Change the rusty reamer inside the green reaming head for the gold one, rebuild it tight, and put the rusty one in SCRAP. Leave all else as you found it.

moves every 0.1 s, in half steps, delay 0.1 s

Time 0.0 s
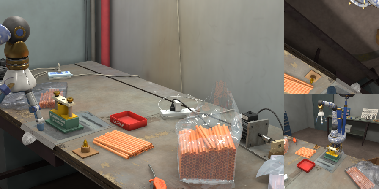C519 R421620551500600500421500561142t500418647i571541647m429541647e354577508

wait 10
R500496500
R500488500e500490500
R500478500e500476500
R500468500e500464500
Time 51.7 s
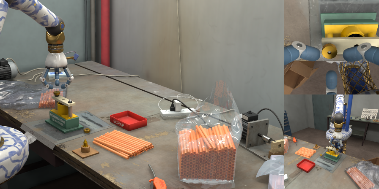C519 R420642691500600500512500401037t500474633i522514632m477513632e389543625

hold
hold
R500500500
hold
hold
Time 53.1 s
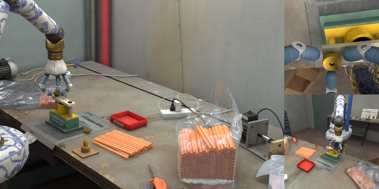C519 R420649691500600500507500400037t500474633i522514632m477513632e389545628

Rt500503500i498498500m502499500
R501500498500496500500t500505500i497497500m504498500
R500500500500488500500t500505500i497497500
R500498500500476500500t500504500i496498500m504498500
R500498500500454500500t500503500i496498500m504498500
R501500498500430500500t500503500i496498500m504498500
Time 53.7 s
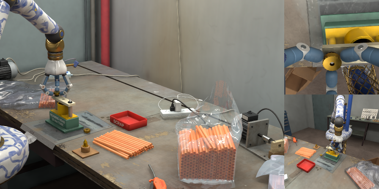C519 R420649691500600500516500401027t500479633i519511632m480511632e390545628

R500500500500406500500t500503500i496498500m504498500
R500500500500390500500t500499500i496498500m501499500
R500500500499384502500t500503498i495496497m505497497e535500489
R500500500499382502500t500507495i490492492m511494492
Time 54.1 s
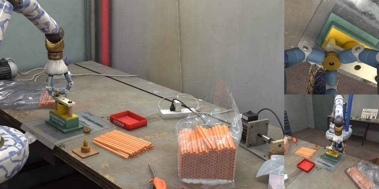C519 R420649691500600500571500430022t500481633i515511633m483509633e394544627

R500500500500382500500t500512493i487489488m515492489
R497498501500380500500t500511493
R497498501499380502500m513493491
R498498499501382503500
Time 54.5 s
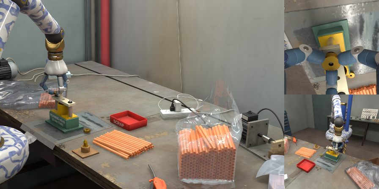C519 R420649691501600500600499508018t500482632i514510631m486509631e400545625

R498496499502382501500i489489490
R498496499500382500500
R498498499500382500500
R498496499500382500500
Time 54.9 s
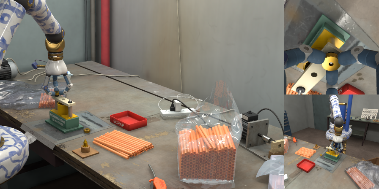C519 R420649691500600500559500581018t500482632i514510631m486509631e406545623

R498496499500382500500
R498498499499382502500
R498496499501382503500
R498496499502382501500
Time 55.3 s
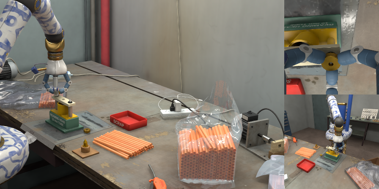C519 R420649691500600500477500597018t500482632i514510631m486509631e412547621

R501496498502382501500
R500496500500382500500
R500496500500382500500i489489490m512492491e537516490
R500496500502382501500
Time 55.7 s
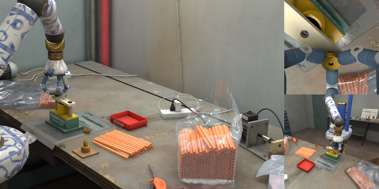C519 R420649691500600500412500547018t500482632i514509631m486509631e418549619

R500496500502382501500
R500496500502382501500
R500496500500382500500
R502496501500386500500
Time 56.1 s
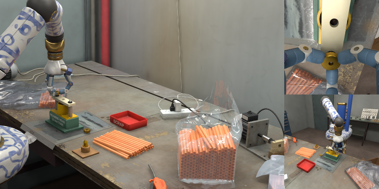C519 R420649691500600500407500463018t500482632i515509631m487509631e426553617

R502496501502406501500
R501496503502432501500i488488489m510491491
R499496502500464500500
R499496502500488500500
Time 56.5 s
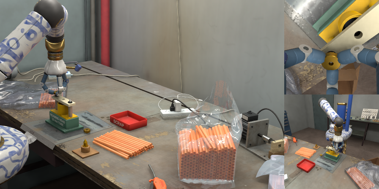C519 R420649691500600500451500413018t500482632i515509631m487509631e431557616

hold
R501496503
R500500500500500500500
hold
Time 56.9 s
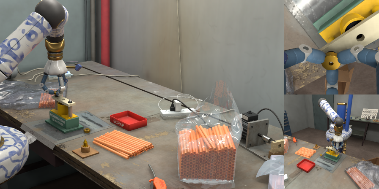C519 R420649691500600500457500410018t500482632i515509631m487509631e431557616

hold
hold
R500500500500500500500
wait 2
Ri488489490m509491492
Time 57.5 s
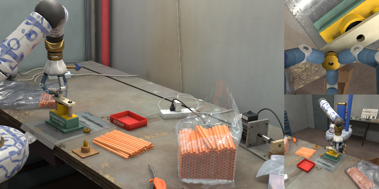C519 R420649691501600501458501409018t500482632i515508631m486509631e431557616

Ri488490490m509492492
R500498500499504502500t500505497i494495496m505496497
R501496503499508502500t500499500i499500500m501500500
R501496503497520501500i501500500m499500500
R499498502498536499500t500498499i501500499m499500499
R499500502500564500500t500498500i501500499m498500499
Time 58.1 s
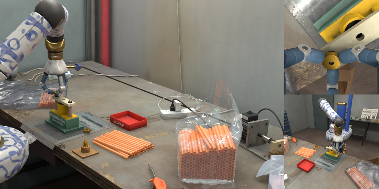C519 R420648691500600500453500412021t500480632i516510632m486510632e431557616

R500500500500594500500t500497500i502501499m498500499
R500500500498612499500m498500499
R500500500498616499500
R500500500500618500500m499500500
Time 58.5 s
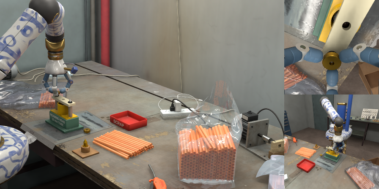C519 R420648691500600500411500455026t500478632i519510632m483511631e426553617

R500498500500616500500m498501501
R500498500498616499500i501501501
R500500500498616499500m498501501
R501500498500618500500
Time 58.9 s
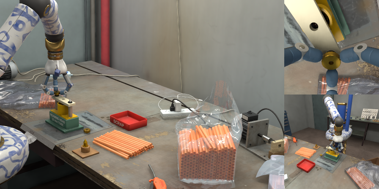C519 R420648691500600500407500537028t500477632i519511632m482511631e418549619

R501500498500618500500t500499501e476490505
R500498500500618500500m499500501
R500500500500618500500
R500500500500616500500
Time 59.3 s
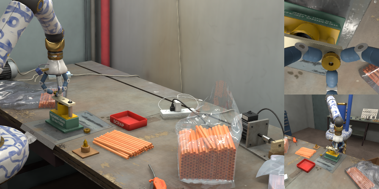C519 R420648691500600500467500594030t500476633i520511632m481512632e413547620

R501500498498616499500
R501500498498616499500
R500498500500616500500
R500498500500616500500
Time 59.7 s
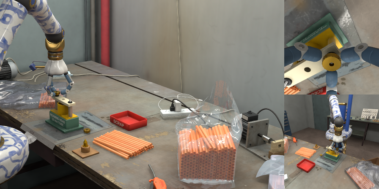C519 R420649691500600500549500587030t500476633i520511632m480512633e406545623

R500500500500618500500
R500500500498618499500
R500500500499616497500
R500500500501616498500
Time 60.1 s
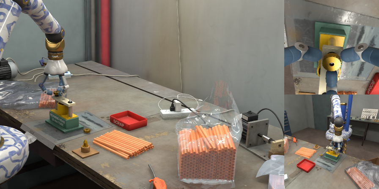C519 R420648691500600500598500520030t500476633i520511632m480512633e400545624

R500500500501618498500
R501498498500618500500
R500500500500616500500
R500500500500616500500e481502509
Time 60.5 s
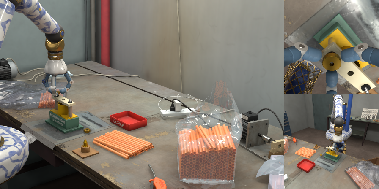C519 R420648691500600500580500439030t500476633i520511632m480512633e394544626

R500500500498616499500
R501500498498602499500
R500500500501578498500
R500498500501548498500
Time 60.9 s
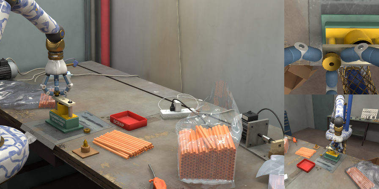C519 R420649691499600500511500401030t500476633i520511632m480512633e390545628

R500498500500520500500
hold
R500500500500500500500
hold
